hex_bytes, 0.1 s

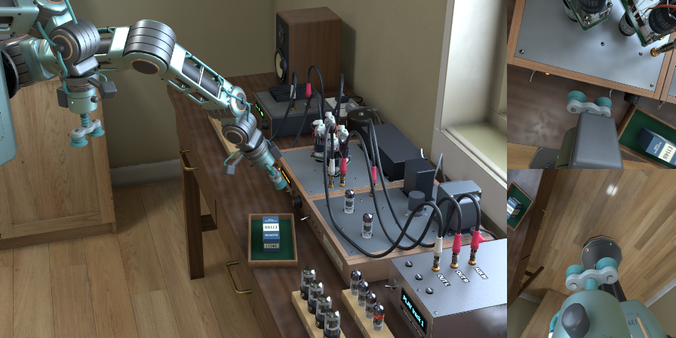R -321 637 1297, 0 100 0, -50 0 -87, 40. L 48 959 1696, 50 86 13, 26 0 -97, 40. Camera 1010, -1 48 88, 100 2 0

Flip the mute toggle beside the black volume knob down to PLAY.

800800800800800800000810822851800800800000
